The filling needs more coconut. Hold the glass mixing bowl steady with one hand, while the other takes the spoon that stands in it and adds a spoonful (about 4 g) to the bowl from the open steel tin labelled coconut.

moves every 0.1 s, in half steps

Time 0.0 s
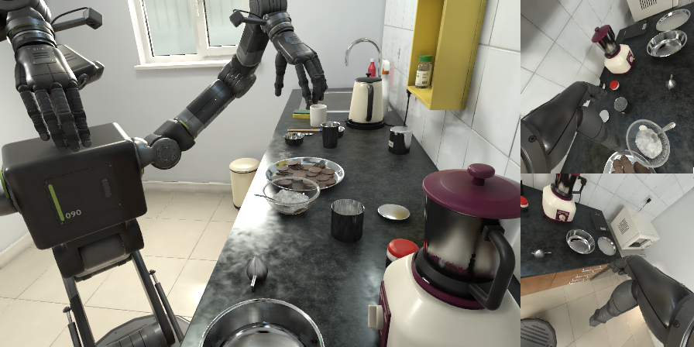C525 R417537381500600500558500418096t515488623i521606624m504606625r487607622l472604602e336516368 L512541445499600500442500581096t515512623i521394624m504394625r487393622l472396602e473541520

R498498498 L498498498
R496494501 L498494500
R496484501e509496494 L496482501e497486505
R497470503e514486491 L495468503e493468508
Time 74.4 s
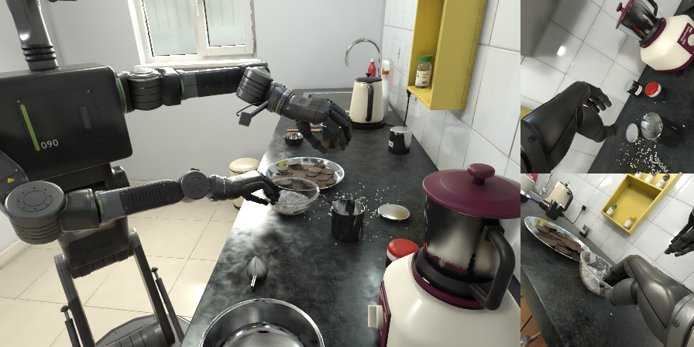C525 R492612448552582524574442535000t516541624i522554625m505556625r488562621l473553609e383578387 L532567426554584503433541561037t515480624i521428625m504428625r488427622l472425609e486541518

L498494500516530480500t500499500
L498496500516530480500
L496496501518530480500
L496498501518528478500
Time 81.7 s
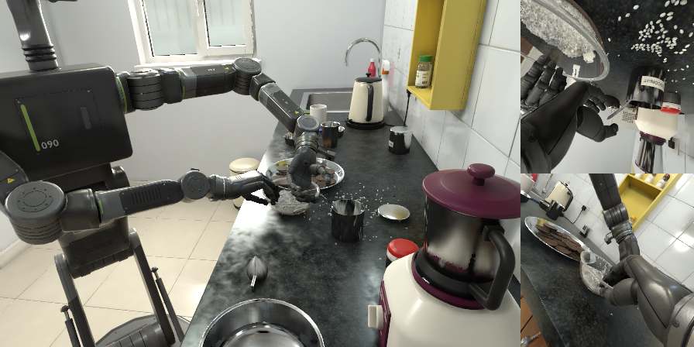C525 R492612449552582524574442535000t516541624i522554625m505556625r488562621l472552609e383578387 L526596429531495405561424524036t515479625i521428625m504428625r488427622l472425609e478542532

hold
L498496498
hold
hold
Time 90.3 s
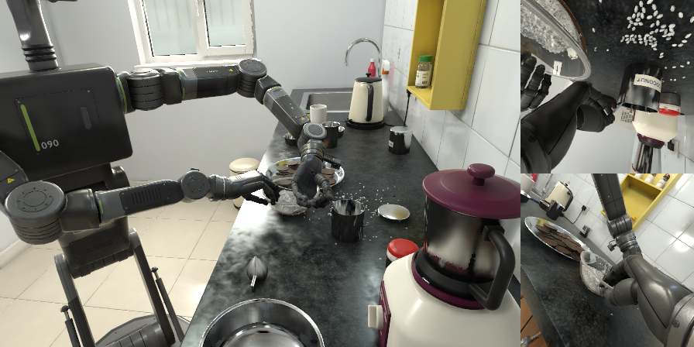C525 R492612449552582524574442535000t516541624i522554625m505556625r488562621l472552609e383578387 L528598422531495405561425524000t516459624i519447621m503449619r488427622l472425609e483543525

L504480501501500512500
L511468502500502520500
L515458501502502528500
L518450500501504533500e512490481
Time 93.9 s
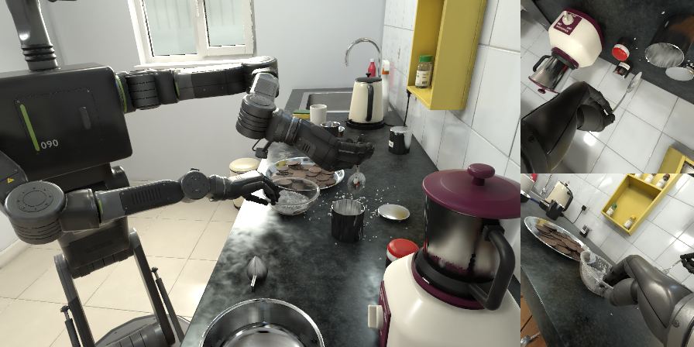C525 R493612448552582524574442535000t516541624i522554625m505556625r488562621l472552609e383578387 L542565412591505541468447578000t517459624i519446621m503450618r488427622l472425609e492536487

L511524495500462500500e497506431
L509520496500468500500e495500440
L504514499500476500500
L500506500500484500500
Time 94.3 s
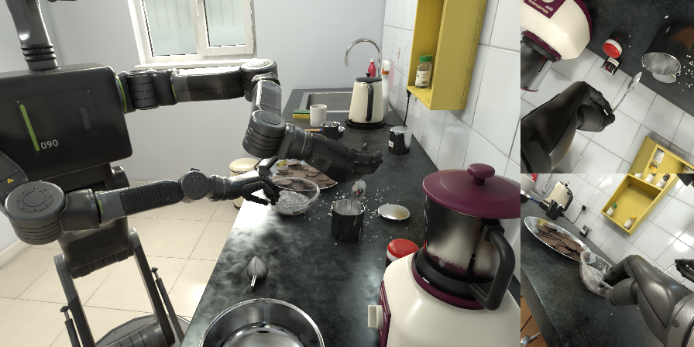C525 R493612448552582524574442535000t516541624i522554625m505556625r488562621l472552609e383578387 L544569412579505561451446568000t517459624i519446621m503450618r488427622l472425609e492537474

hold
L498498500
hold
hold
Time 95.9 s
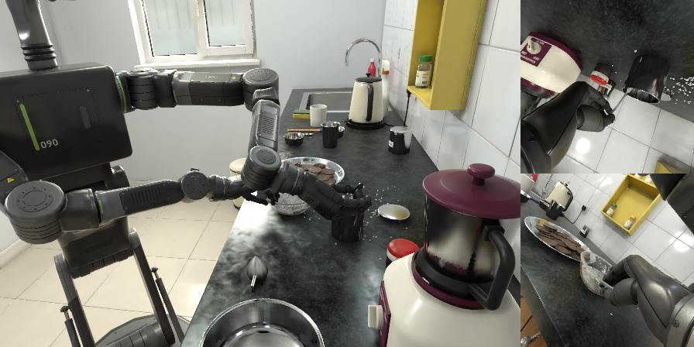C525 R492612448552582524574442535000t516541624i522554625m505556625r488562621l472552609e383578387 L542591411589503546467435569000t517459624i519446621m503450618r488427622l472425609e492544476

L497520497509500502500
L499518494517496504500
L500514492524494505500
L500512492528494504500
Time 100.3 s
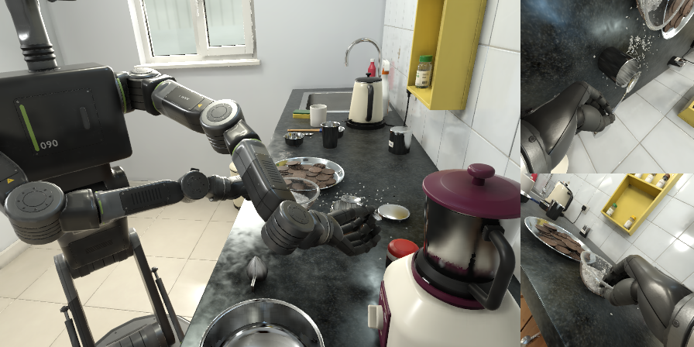C525 R492612448552582524574442535000t516541624i522554625m505556625r488562621l472552609e383578387 L546595398591480538493406467000t517459624i519446621m503451618r488427622l472425609e471554432

hold
L496494501
hold
hold
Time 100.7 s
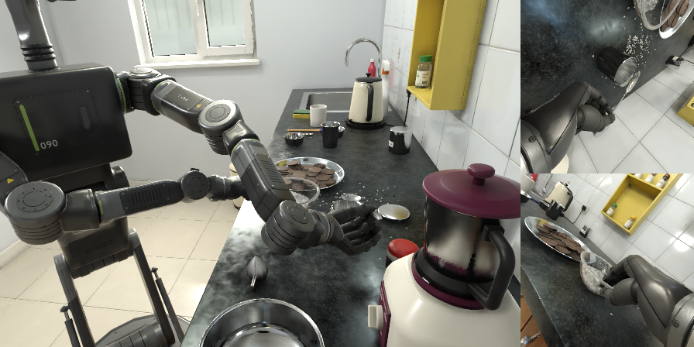C525 R492612448552582524574442535000t516541624i522554625m505556625r488562621l472552609e383578387 L546594398591480538494406466000t517459624i519446621m503451618r488427622l472425609e471554432

hold
hold
hold
L497496503
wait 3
L496494499493498497500
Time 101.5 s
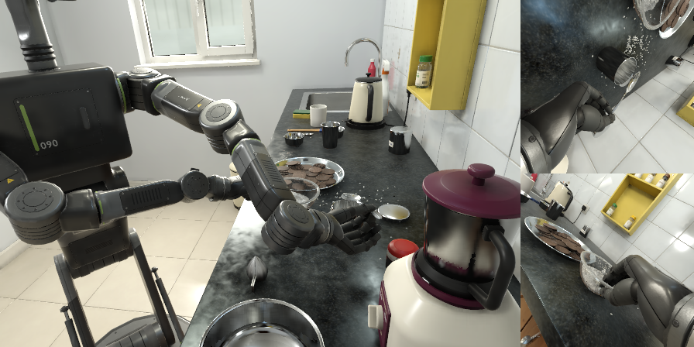C525 R492612448552582524574442535000t516541624i522554625m505556625r488562621l472552609e383578387 L546594398590480538494406466000t517459624i519446621m503451618r488427622l472425609e471554432

L495492497485498495500
L497488497474500493500
L498486500467500491500
L497484503463498490500
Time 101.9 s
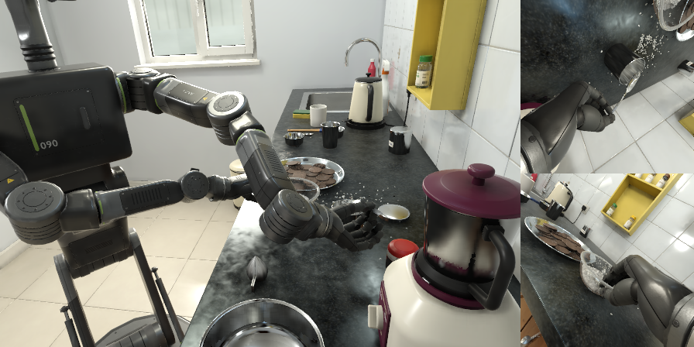C525 R492612448552582524574442535000t516541624i522554625m505556625r488562621l472552609e383578387 L546592398589483542489402485000t517459624i519446621m503451618r488427622l472425609e475550436

L495484505463498490500
L496480509463500490500
L495480513463500490500e533470548
L493480516463500488500
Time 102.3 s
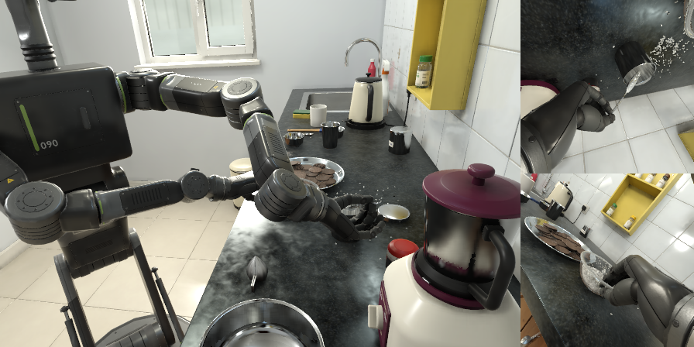C525 R492612448552582524574442535000t516541624i522554625m505556625r488562621l472552609e383578387 L545590399588488546482402509000t517459624i519446621m503450618r488427622l472425609e482545446

L492484518463500488500
L490488521463500490500
L491490523463500490500
L491496524463500490500
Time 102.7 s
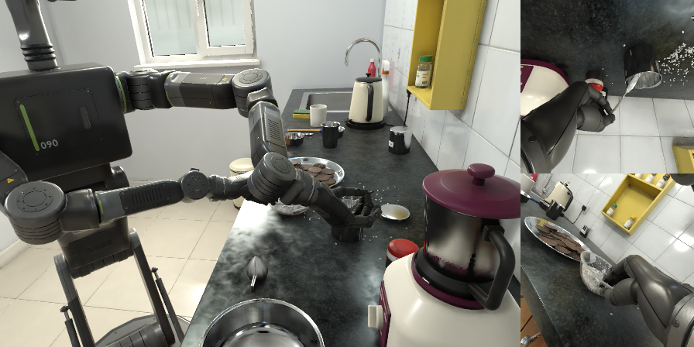C525 R492612448552582524574442535000t516541624i522554625m505556625r488562621l472552609e383578387 L544588403587494548475410535000t517459624i519446621m503450618r488427622l472425609e487541457

L491502526465500489500
L490506529465500489500
L490508527467500489500
L490512521474500491500
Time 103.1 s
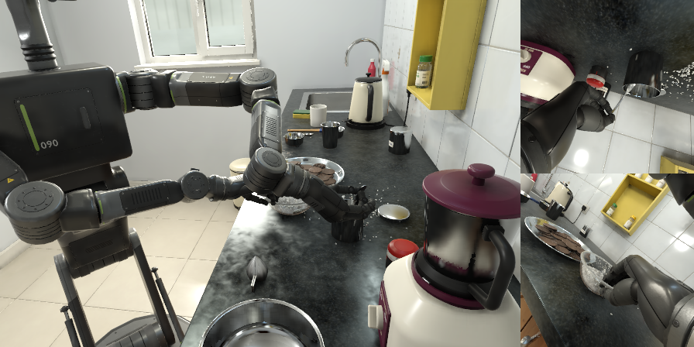C525 R492612448552582524574442535000t516541624i522554625m505556625r488562621l472552609e383578387 L543589409587500549468424557000t517459624i519446621m503450618r488427622l472425609e491542469

L493518514485500495500
L495520507
L497520505
L498516500509500502500
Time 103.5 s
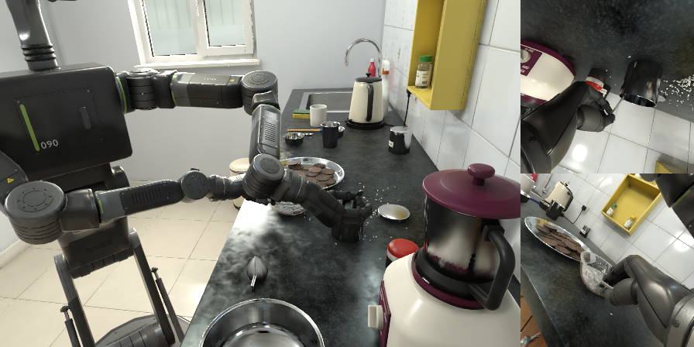C525 R492612448552582524574442535000t516541624i522554625m505556625r488562621l472552609e383578387 L542595411587502549467428561000t517459624i519446621m503450618r488427622l472425609e491545472

L498512498517500504500
L497508497522500505500e495496477
L497508497524500507500
L498508498524500507500
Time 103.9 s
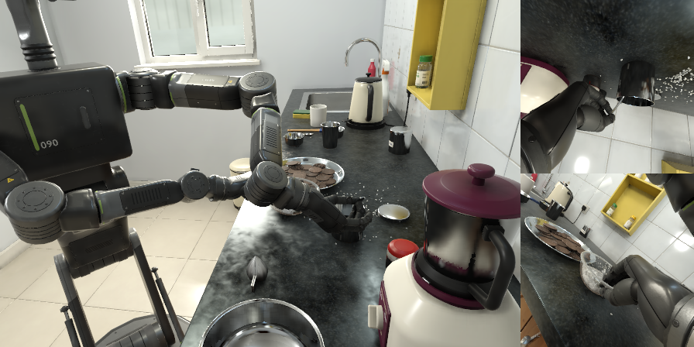C525 R492612448552582524574442535000t516541624i522554625m505556625r488562621l472552609e383578387 L542597410587498549471418549000t517459624i519446621m503450618r488427622l472425609e490545467

L496510501522500507500
L497510503520500506500
L497508503517500504500
L497508503517500504500
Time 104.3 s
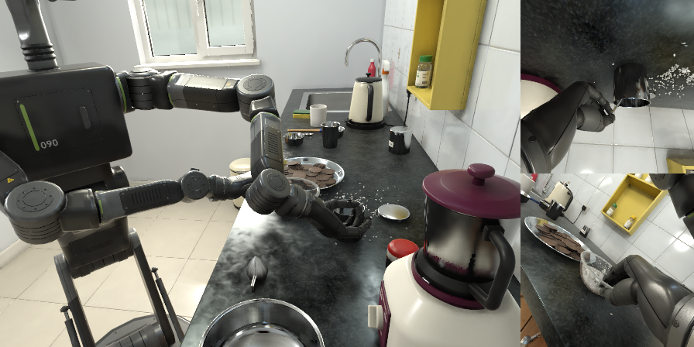C525 R492612448552582524574442535000t516541624i522554625m505556625r488562621l472552609e383578387 L542599411587495548474411537000t517459624i519446621m503451618r488427622l472425609e489546463

L497504503515500505500
L497502503511500504500
L497500503507500503500
hold
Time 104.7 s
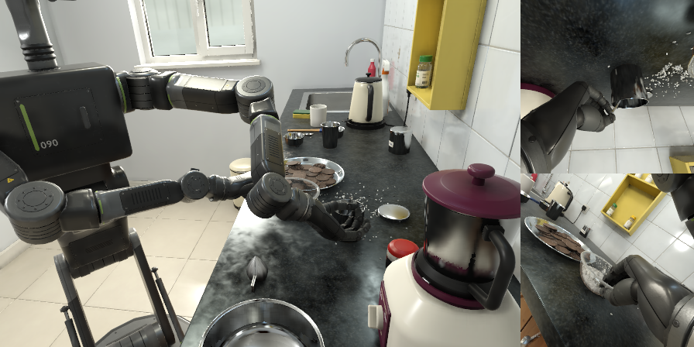C525 R492612448552582524574442535000t516541624i522554625m505556625r488562621l472552609e383578387 L542600411588493548476408530000t517459624i519446621m503451618r488427622l472425609e488546461

Ri497477488r500498499 L498498500502500500500
hold
hold
hold
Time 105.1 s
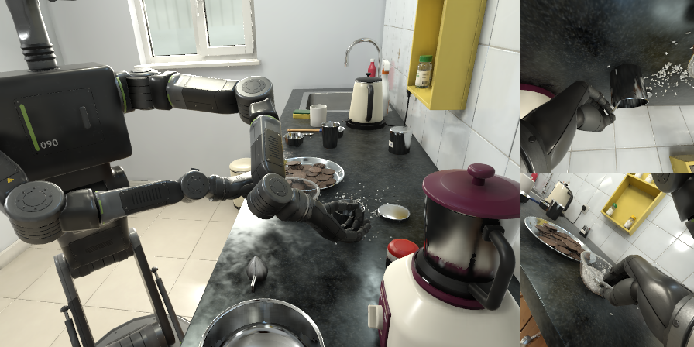C525 R492612448552582524574442535000t516541624i522554625m505556625r488562621l472552609e383578387 L542601411588493548476407529000t517459624i519446621m503451618r488427622l472425609e488547461

hold
hold
hold
hold
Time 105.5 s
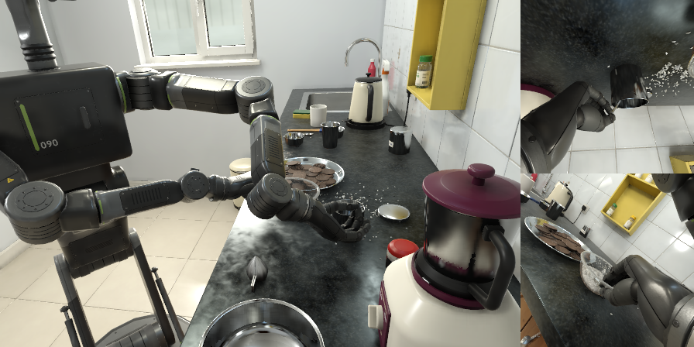C525 R492612448552582524574442535000t516541624i522554625m505556625r488562621l472552609e383578387 L542601411588493548476407529000t517459624i519446621m503451618r488427622l472425609e488547461

hold
hold
hold
hold
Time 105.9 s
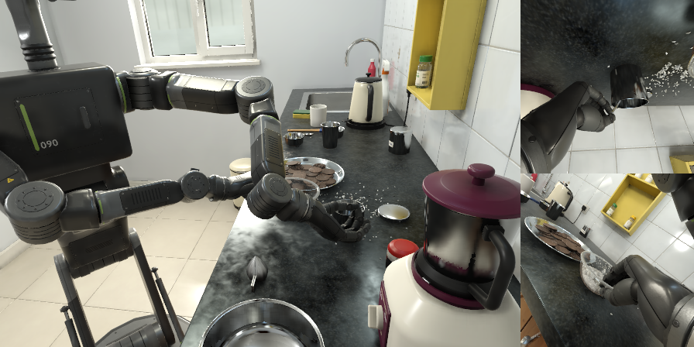C525 R492612448552582524574442535000t516541624i522554625m505556625r488562621l472552609e383578387 L542601411588493548476407529000t517459624i519446621m503451618r488427622l472425609e488547461

hold
hold
hold
hold
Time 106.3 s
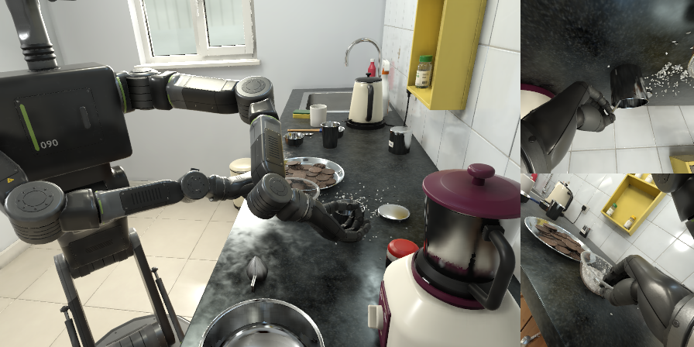C525 R492612448552582524574442535000t516541624i522554625m505556625r488562621l472552609e383578387 L542601411588493548476407529000t517459624i519446621m503451618r488427622l472425609e488547461

hold
hold
hold
hold
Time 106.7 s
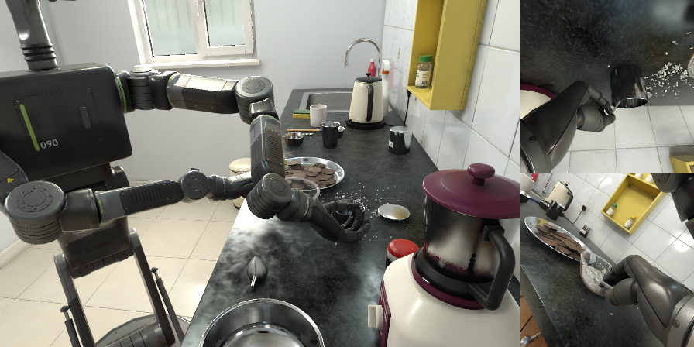C525 R492612448552582524574442535000t516541624i522554625m505556625r488562621l472552609e383578387 L542601411588493548476407529000t517459624i519446621m503451618r488427622l472425609e488547461

hold
hold
hold
hold
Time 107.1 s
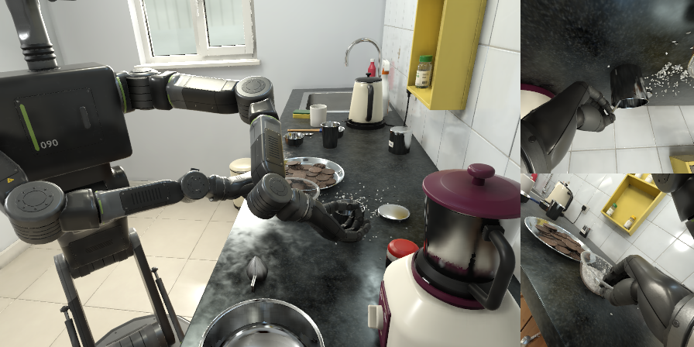C525 R492612448552582524574442535000t516541624i522554625m505556625r488562621l472552609e383578387 L542601411588493548476407529000t517459624i519446621m503451618r488427622l472425609e488547461

hold
hold
hold
hold
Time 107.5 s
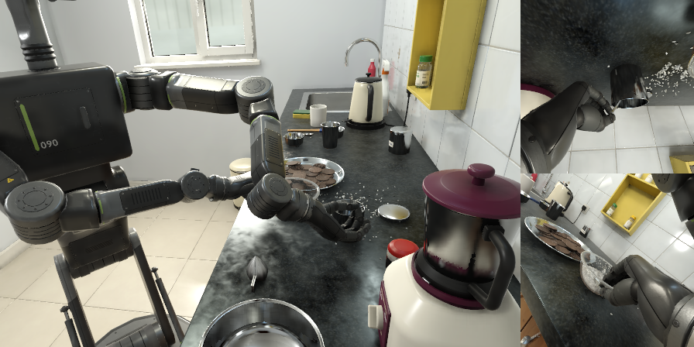C525 R492612448552582524574442535000t516541624i522554625m505556625r488562621l472552609e383578387 L542601411588493548476407529000t517459624i519446621m503451618r488427622l472425609e488547461

hold
hold
Rr500499500
hold
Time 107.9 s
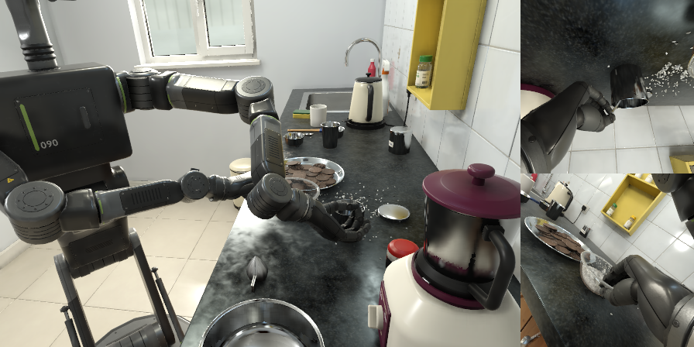C525 R492612448552582524574442535000t516541624i522554625m505556625r488562621l472552609e383578387 L542601411588493548476407529000t517459624i519446621m503451618r488427622l472425609e488547461

hold
Rt505522490i498479489m499497499
Rt504516493i498483492m499499500
hold
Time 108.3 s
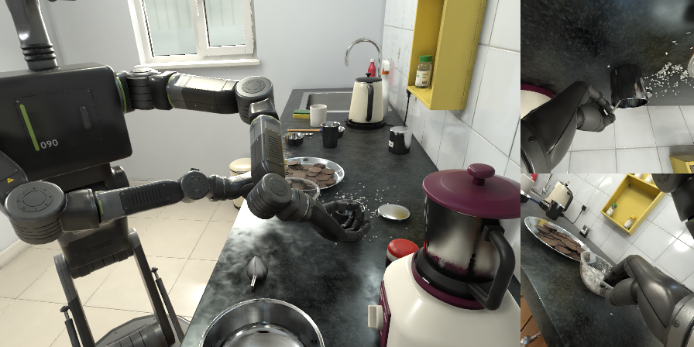C525 R492612448552582524574442535000t515541624i521554625m504557625r488563621l472552609e383578387 L542601411588493548476407529000t517459624i519446621m503451618r488427622l472425609e488547461

hold
hold
hold
L496496501502500500500
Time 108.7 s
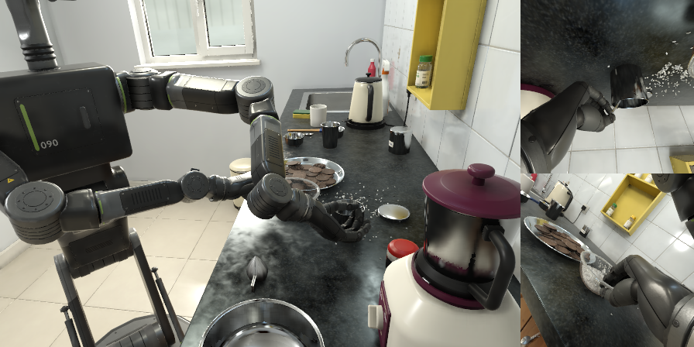C525 R493612448552582524574442535000t516540624i521554625m504557625r488563621l472552609e383578387 L542601411588493548476407529000t517459624i519446621m503451618r488427622l472425609e488546461

L496496501506500501500
L498498498508500500500
L499498496509500502500
L499496496509500502500
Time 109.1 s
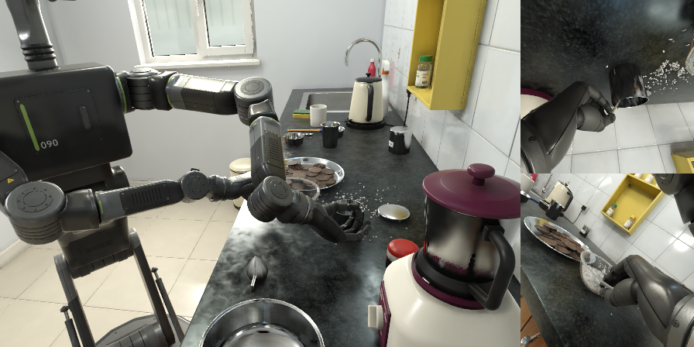C525 R493612448552582524574442535000t516540624i521554625m504557625r488563621l472552609e383578387 L542601410588491547478406524000t518459624i519446621m503451618r488427622l472425609e488547459

L499492494511500504500
L498492492511500504500
L500492490513500503500
L500494490517500504500
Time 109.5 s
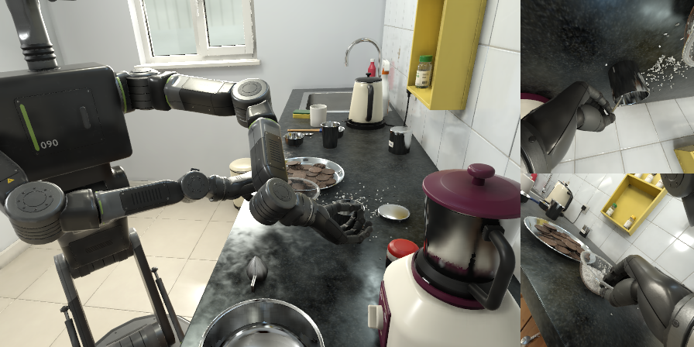C525 R493612448552582524574442535000t516540624i521554625m504557625r488563621l472552609e383578387 L543600409588490547480404517000t518459624i519446621m503451618r488427622l472425609e486547456

L499494488520500506500
L499494488522500505500
L501496487524500507500
L501498487526500507500
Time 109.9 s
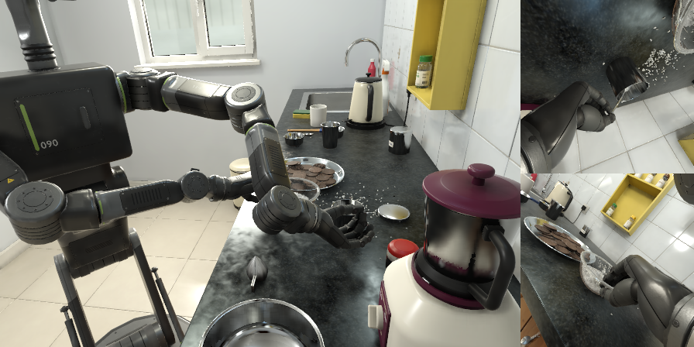C525 R493612448552582524574442535000t516540624i521554625m504557625r488563621l472552609e383578387 L543599406588486545484401501000t518459624i519446621m503452618r488427622l472425609e483548449

L501500487526500509500
L499500488526500509500
Rt503517494m501497499r499499500 L499498488526500507500
L499496488526500507500
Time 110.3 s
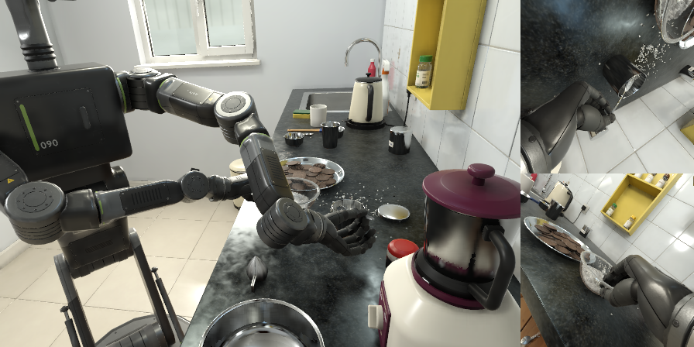C525 R493612448552582524574442535000t515540624i521554625m504557625r488563621l472552609e383578387 L544600403589483541490403480000t518459624i519446621m503452617r488427622l472425609e478552441

L500492490522500505500
L500490490519500504500
L500488492517500504500
L500486490515500505500
